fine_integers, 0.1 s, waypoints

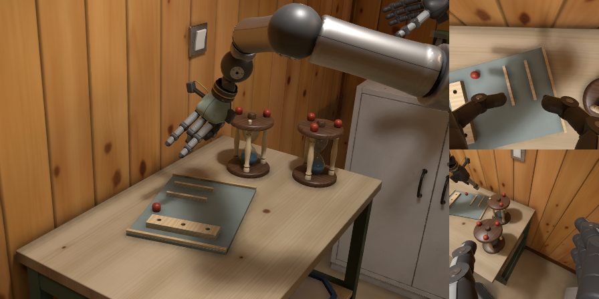R 489 -196 1271, 67 50 -55, 66 -73 15, 126, tips 0 -75 145, 23 74 147, 0 74 147, -23 74 147. L 677 363 995, 37 14 -92, 20 -98 -7, 42, tips 0 30 129, 23 -103 129, 0 -29 131, -23 -103 129. Base. Camera -293 1260 1558, 64 -65 -40, -70 -71 5
48909,-19605,127080,-23729,-10290,-13646,12610,0,-7530,14509,2303,7363,14674,0,7362,14674,-2303,7362,14674,67709,36292,99472,-29613,-2857,-5938,4159,0,3041,12896,2303,-10283,12887,0,-2888,13059,-2303,-10257,12926,0,0,0

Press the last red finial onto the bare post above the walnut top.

48894,-19687,127075,-23731,-10289,-13661,12610,0,-7529,14510,2303,7361,14675,0,7361,14675,-2303,7361,14675,67136,38869,97970,-29808,-2056,-6001,4280,0,3027,12902,2303,-10290,12867,0,-2898,13050,-2303,-10177,12931,-54,-50,0
